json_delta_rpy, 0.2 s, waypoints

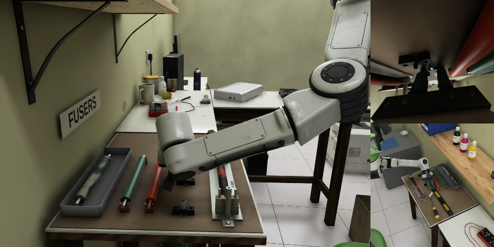R 768 104 19, 2 -69 -72, 100 3 0, 26. Base. Camera 698 876 398, 7 -95 -31, -100 -7 0

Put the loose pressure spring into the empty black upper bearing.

{"arm": {"position": {"x": 0.2, "y": 0.2, "z": -0.5}, "grip": 0.00}, "base": {"forward": 0.1, "left": 0.1, "turn_left": 0.0}}
